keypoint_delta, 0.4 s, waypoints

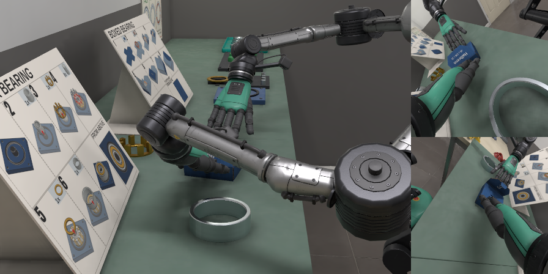R 77 402 1154, 1 100 4, -33 4 -94, 29, tips 56 104 74, 27 143 96, 4 153 102, -18 145 97, -40 123 85. L -20 423 863, 2 100 4, -29 4 -95, 29, tips 56 -104 75, 27 -143 97, 4 -152 103, -18 -145 98, -40 -122 85. Base. Camera 426, 0 32 95, 100 1 0

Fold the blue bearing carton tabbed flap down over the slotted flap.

R497508496503499497512501525t500500500i500500500m498489510r500500500l500500500 L501483505498501497501500506t501500500i500500500m500495493r500500500l500500500 B500500500
